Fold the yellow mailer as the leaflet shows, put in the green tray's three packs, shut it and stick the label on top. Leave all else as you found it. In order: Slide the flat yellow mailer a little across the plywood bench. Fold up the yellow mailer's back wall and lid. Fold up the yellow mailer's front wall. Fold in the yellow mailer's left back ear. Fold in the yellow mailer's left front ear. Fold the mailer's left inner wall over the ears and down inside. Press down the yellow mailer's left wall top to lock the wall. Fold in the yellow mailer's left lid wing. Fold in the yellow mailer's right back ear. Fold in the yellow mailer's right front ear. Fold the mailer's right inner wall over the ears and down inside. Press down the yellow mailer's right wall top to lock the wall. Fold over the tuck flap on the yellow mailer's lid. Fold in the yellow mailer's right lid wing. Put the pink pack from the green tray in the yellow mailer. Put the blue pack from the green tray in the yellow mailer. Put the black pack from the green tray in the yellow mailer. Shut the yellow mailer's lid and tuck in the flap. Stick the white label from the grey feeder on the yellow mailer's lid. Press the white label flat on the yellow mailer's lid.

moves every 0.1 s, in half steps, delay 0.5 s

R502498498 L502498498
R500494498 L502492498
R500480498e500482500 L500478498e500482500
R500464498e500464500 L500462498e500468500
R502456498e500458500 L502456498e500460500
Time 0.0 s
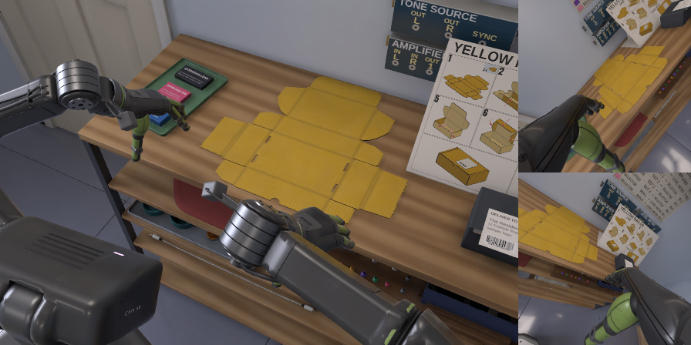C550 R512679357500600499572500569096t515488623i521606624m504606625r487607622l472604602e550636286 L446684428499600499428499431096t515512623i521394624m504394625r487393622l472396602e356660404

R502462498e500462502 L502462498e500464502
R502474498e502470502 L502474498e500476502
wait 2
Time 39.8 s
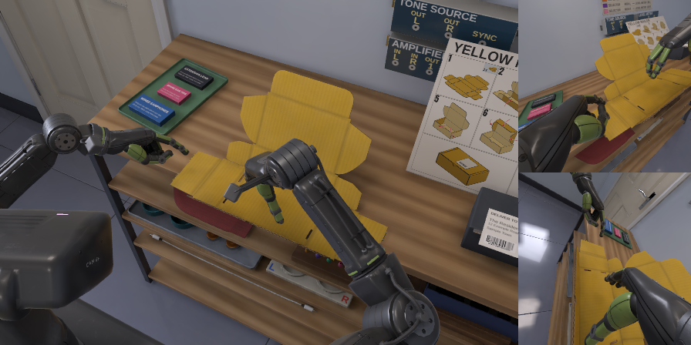C550 R496709408505600499459503591096t515488623i521605625m504606625r487607622l472604602e548690333 L441716438545587477433516427000t532422594i528390621m505460564r490462559l478463554e346707391

R509536493496520501500
R506560497498510502500e502526484
R504574499500504500500
R502550498
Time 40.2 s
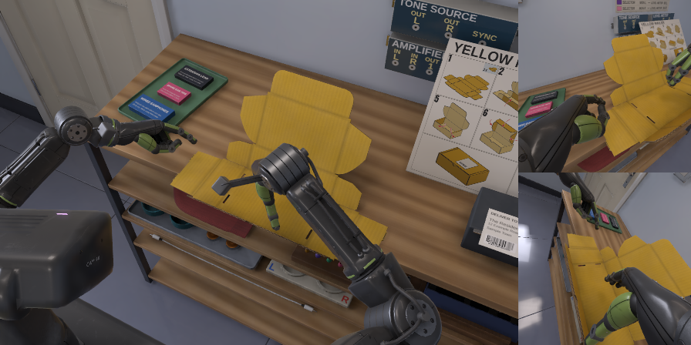C550 R497708406502600494482507598096t515488623i521605625m504606625r487607622l472604602e548690333 L444716444549584476438514423000t532422594i528390621m505460564r490462559l478463554e350709393

R500516498
hold
hold
R503510496 L523516521
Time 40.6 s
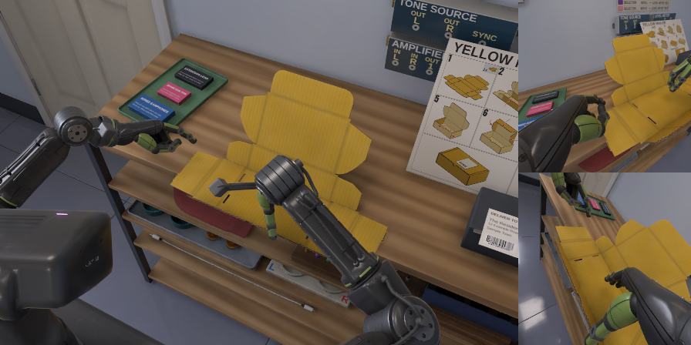C550 R498719405500600491495509599096t515488623i521605625m504606625r487607622l472604602e548695330 L444716444549584476438514423000t532422594i528390621m505460564r490462559l478463554e350709393

R503522496 L547534544
R504528499 L556542552
R504524497t500502500 L554540548
R507522495498494500500m499502501 L555538529
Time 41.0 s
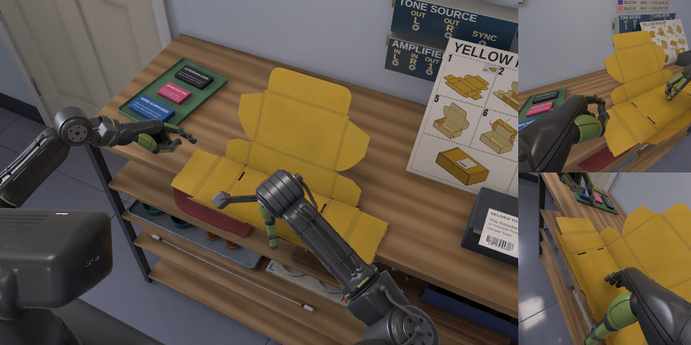C550 R498723405500600491495509599096t515487622i521605625m504606625r487607622l472604602e548697330 L444716444549584476438514423000t532422594i528390621m505460564r490462559l478463554e350709393

R510520497496486499500 L557536510500500500500
R514520500494482501500t497504502 L554530485
R516520500494482501500t494503501 L543518465502500500500
Rt490503500m502502501 L516498452502500502500
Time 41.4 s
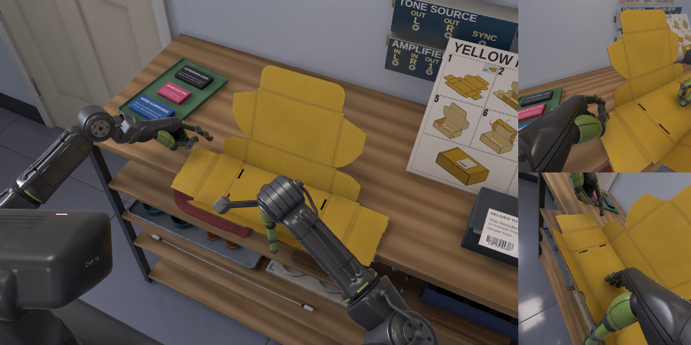C550 R499727405500600493495507600096t516484621i521605625m504605624r487607622l472604602e548699328 L455725454549584476438514423000t532422594i528390621m505460564r490462559l478463554e364713398

Rt488505501 L495480445502498502500
Rt487506501m502503501 L493472443506496503500
R508520499494496501500t488505502m502504501 L506474442505498505500
Rt489505501 L523478445505498507500i501500500
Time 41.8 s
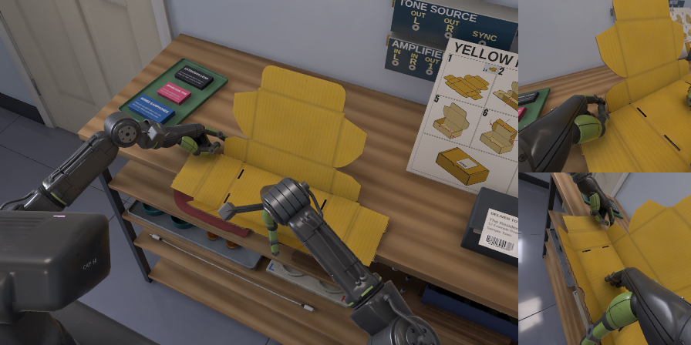C550 R500727405502600494484506598096t522479619i521605625m502605625r487607622l472604602e549698326 L465731451549584476437514423000t532422594i528390621m505460564r490462559l478463554e371716398

Rm502505501 L541484451505498507500
Rt492505501 L555494463507498505500i502500500
Rm502506500 L564504476507498505500i503500500
L565514495505498505500
